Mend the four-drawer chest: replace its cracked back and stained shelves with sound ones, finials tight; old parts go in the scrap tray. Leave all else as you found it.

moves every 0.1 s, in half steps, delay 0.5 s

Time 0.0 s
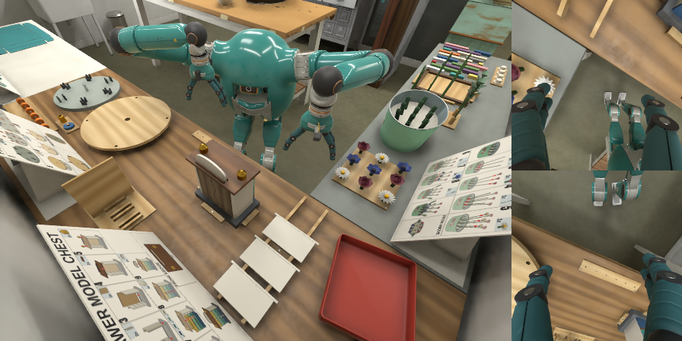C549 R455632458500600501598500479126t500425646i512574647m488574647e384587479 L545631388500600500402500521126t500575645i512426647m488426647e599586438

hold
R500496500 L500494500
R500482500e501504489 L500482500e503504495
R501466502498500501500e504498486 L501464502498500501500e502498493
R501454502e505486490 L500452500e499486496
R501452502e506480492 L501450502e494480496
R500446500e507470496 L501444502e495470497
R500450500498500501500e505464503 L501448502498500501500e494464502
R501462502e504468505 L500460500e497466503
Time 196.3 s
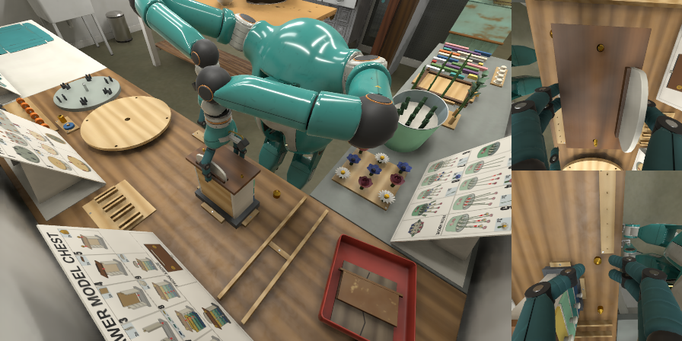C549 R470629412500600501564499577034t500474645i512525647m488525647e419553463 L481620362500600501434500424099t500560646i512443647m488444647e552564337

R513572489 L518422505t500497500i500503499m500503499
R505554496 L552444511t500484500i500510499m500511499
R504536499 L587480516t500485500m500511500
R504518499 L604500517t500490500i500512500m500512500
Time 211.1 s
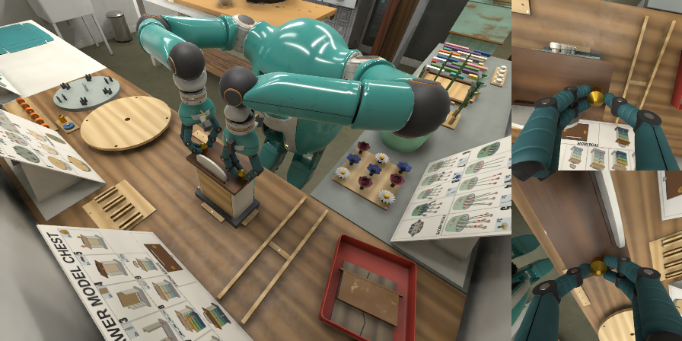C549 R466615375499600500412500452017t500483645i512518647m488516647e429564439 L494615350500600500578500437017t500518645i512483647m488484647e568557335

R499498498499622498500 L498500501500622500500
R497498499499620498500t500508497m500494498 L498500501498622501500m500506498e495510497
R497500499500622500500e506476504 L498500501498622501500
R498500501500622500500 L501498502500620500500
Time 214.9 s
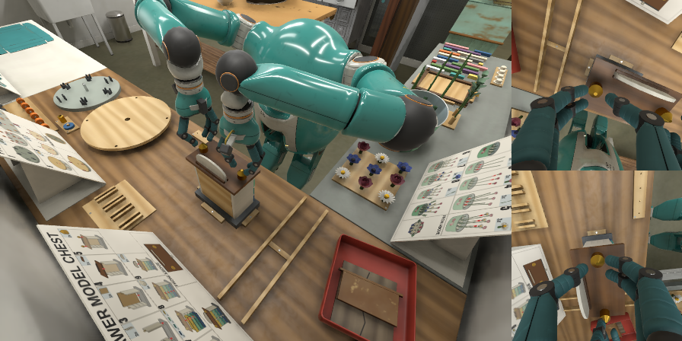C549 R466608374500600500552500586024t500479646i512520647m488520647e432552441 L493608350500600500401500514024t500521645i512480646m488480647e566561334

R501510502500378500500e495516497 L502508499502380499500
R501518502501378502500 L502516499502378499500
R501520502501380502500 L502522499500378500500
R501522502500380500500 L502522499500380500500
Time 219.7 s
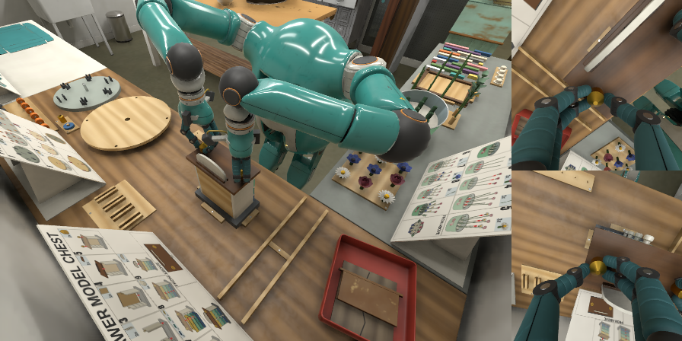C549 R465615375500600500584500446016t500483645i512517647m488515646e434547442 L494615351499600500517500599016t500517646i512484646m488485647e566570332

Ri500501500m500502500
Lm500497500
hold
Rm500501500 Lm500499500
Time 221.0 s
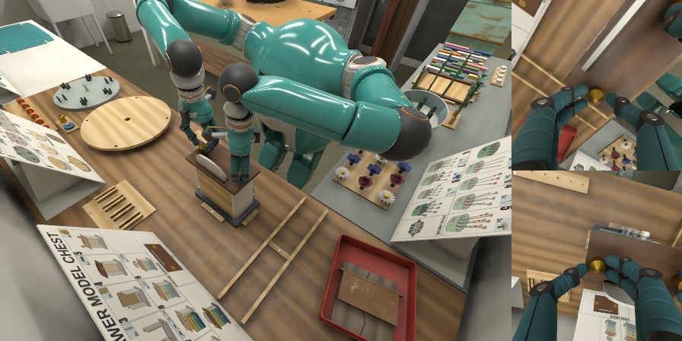C549 R465612375500600500598500480025t500478646i512520647m488520647e433549442 L494612351499600500481500598026t500522646i512480646m488479647e566566332

R502500499501378502500 L499498498500378500500
R502500499501378502500e496514495 L499500498500378500500e504482505
R503500501501378502500 L499500498500378500500
R503500501500378500500 L501500497500378500500
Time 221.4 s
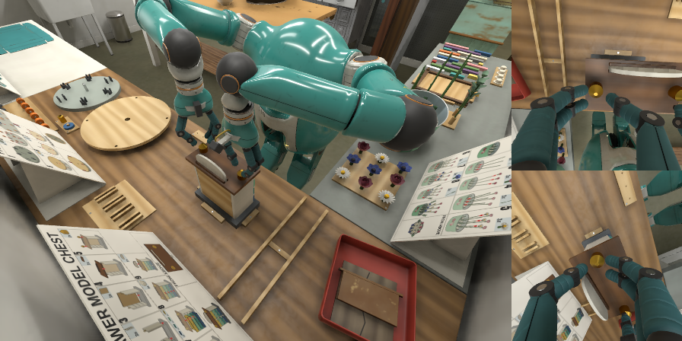C549 R465608374500600500578500563025t500478646i512520647m488520647e432552441 L493608351500600500412500547025t500522646i512480646m488480646e566562334

R503500501500380500500 L501498497500380500500
R502502499500378500500 L502502499500378500500e506484504
R503510501501380502500 L502508499501380502500
R501518502501380502500 L502516499501380502500
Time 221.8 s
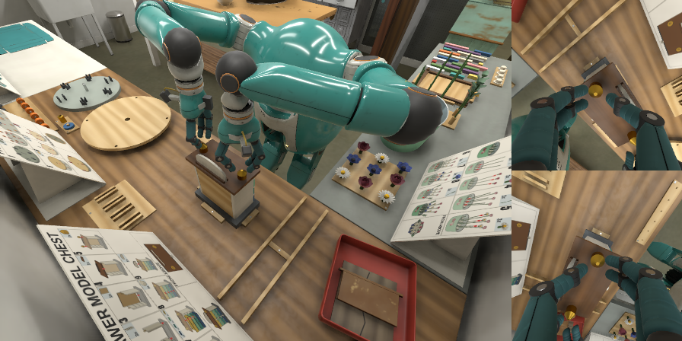C549 R466608374499600500487500599025t500478646i512520647m488520647e431556440 L493608350500600500413500450025t500522646i512480646m488480646e566558334

R501522502501380502500 L502522499502380499500e503488503
R499522503500378500500e494520500 L501522502502378499500
R499520503500380500500 L501520502500380500500
R499518503501388502500 L503518501500388500500
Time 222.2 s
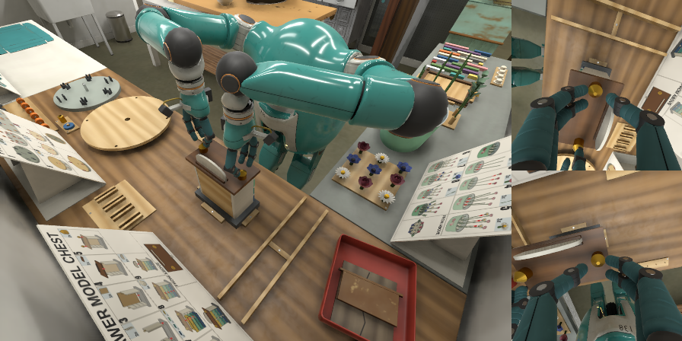C549 R466610374500600500415500552025t500478646i512520647m488520647e430560439 L494609350499600500485500401025t500522646i512480646m488480646e568555335

R500516500501428502500 L503516501500428500500
R500506500500472500500
hold
hold
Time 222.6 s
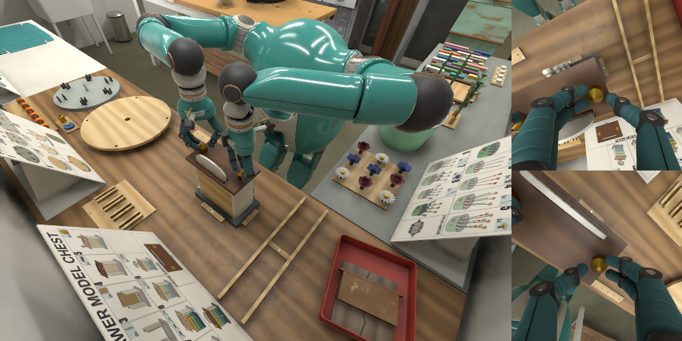C549 R466613375500600500403500476025t500478646i512520647m488520647e429565439 L494613350500600500559500420025t500522646i512480646m488480646e568553336

Rt500505500i500495500m500496500 Lt500495500i500504500m500503500
Rt500506500m500495500 Li500505500m500504500
Ri500498500m500495500 Lt500494500m500504500
Rt500501500i500498500m500499500 Lt500499500i500505500m500504500
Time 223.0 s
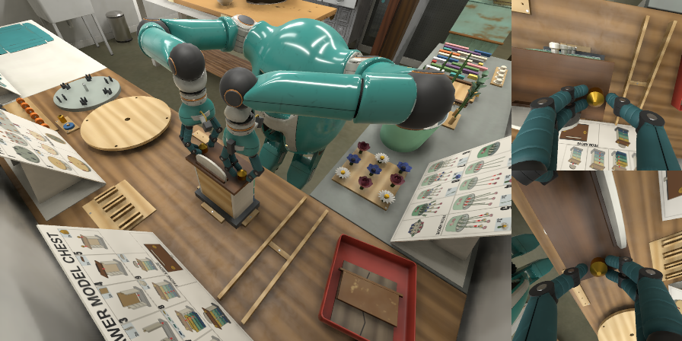C549 R466615375499600500415499447025t500478646i512520647m488520647e428567438 L494615350500600500582500442025t500522646i512480646m488480646e568553336

Rt500504498i500496498m500497498 Lt500497499i500502500m500501500
Rt500507497i500493498m500495498 Lt500494498i500504499m500503499
Rt500508497m500494498 Lt500490496i500506497m500505498
Ri500493498 Lt500490496m500506498
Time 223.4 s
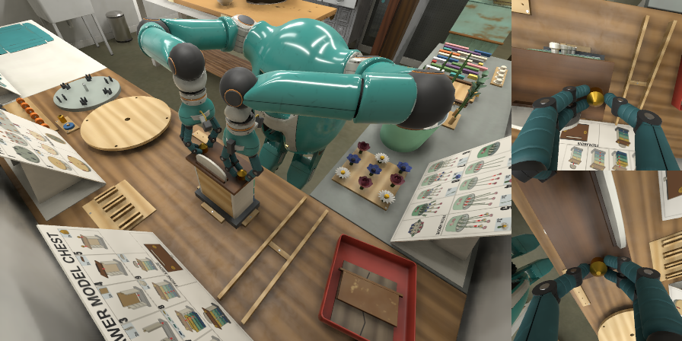C549 R466615375499600500415499447019t500482646i512518647m488517647e428567438 L494615350500600500581500442019t500518646i512483647m488483647e568553336

Lt500490496i500507497m500507498
Rt500506498i500494498m500496499
R500498500500508500500 L500498500500508500500i500508498
R502500499500550500500 L499498498500548500500
R501500497499594498500 L499500498500594500500
R501500497499616498500 L497500499500616500500
R499500498500620500500m500495499 L497500499500620500500
R499500498500622500500t500507497i500493498m500494498e503480503 L498500501500622500500
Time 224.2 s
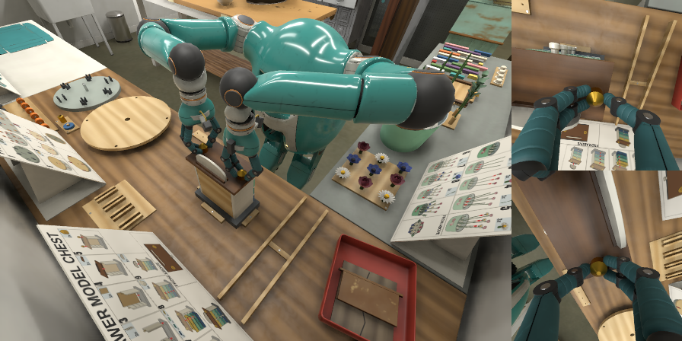C549 R466615375499600500414499449017t500483645i512517647m488517647e428567438 L494615350500600500580500440016t500517645i512483646m488484646e568553336

R499500498499622498500t500508497i500492498 L498500501498622501500
R497498499499622498500 L498500501498622501500e493510498
R497498499500620500500t500509497 L498500501497620499500
R497500499500620500500 L498500501499620498500
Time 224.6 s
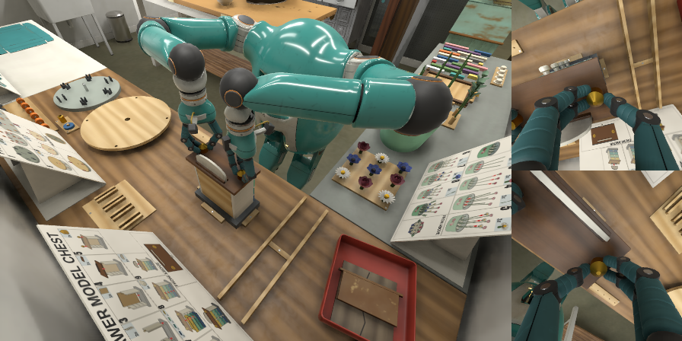C549 R467615374500600500401500513017t500483645i512517647m488517647e429565438 L494615350499600500526500404016t500517645i512484647m488484646e568557335

R498500501499622498500 L501500502500622500500
R498500501499622498500 L501500502500622500500
R498500501500622500500 L501500502498622501500e499508498
R498500501500622500500 L501500502500622500500
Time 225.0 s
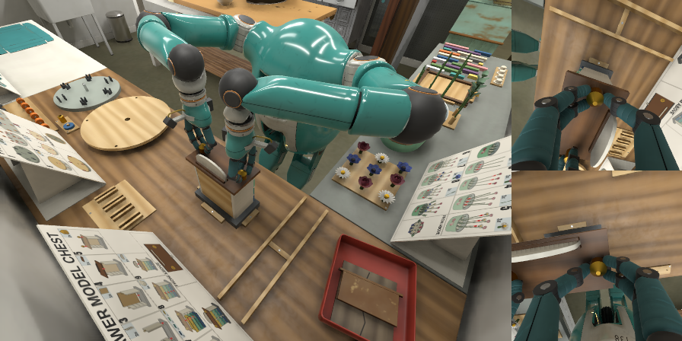C549 R466615374500600500448500586016t500483645i512517647m488516646e430561439 L493615350499600500441500419016t500517645i512484647m488484646e567559334

R499500503500620500500 L501500502500620500500
R499500503500622500500e504476507 L501500502500622500500
R499500503499622498500 L501500502500622500500
R501500502499622498500 L503500501500622500500
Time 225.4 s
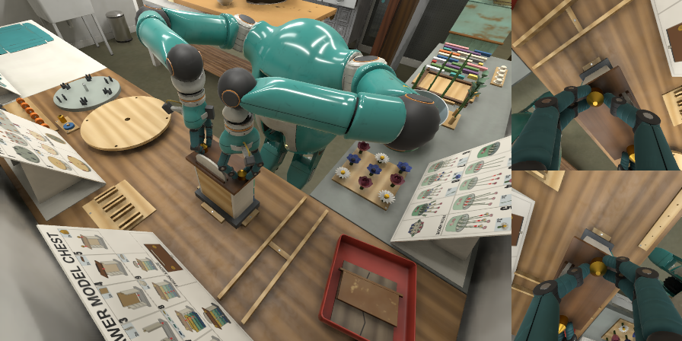C549 R466616374500600500535500594016t500483646i512517647m488516646e430558440 L493615350500600500400500496016t500517645i512484647m488484646e566563333

R501498504500620500500 L502500499500620500500e502508499
R501500504500622500500 L502500499500622500500
R503500501500614500500t500507498i500495498m500496499 L502500499498614501500t500493498i500506498m500505498
R500500500500572500500t500502499i500498499m500499499 L502500499500572500500t500498499i500502499m500502499
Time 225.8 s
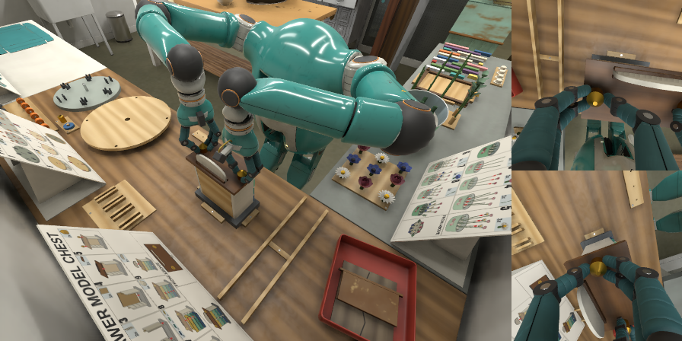C549 R465616374500600500598500520016t500483646i512517647m488516646e431554441 L493615351500600500443500582016t500517645i512484647m488484646e566566333

R500500500500526500500t500499500i500501500m500501500 L500500500500528500500t500501500i500499500m500499500
Rt500498500i500502500m500502500 Lt500502500i500498500m500498500
Rt500497500i500503500m500503500 Lt500503500i500497500m500496500
Rt500497500i500503500m500503500 Li500497500
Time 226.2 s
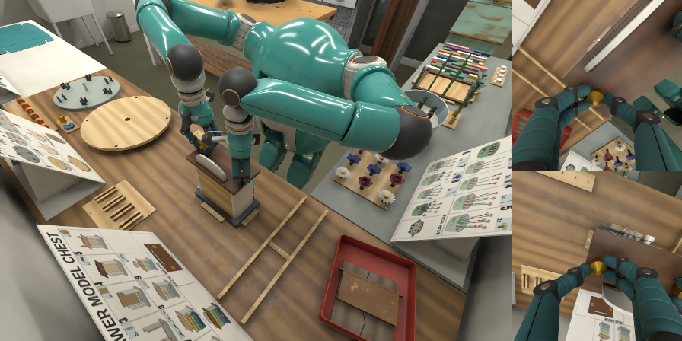C549 R466616375500600500584501446016t500483646i512517647m488516646e433549441 L494615351500600500517500598016t500517645i512484647m488484646e566568332

Lm500498500
Rm500501500
hold
hold
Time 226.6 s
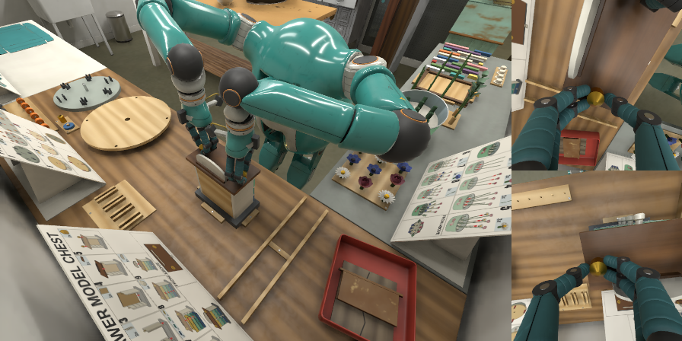C549 R465616375499600501571501429021t500481646i512519647m488518647e433549441 L494615351500600500538500592021t500520646i512482647m488482646e566569332

R500498500500492500500 L500498500500492500500
R500490500500452500500 L500490500500450500500
R499482498500406500500 L498482501500404500500
R499480498500384500500 L498478501500384500500e499474504
R499480498501380502500 L498480501500380500500e502472506
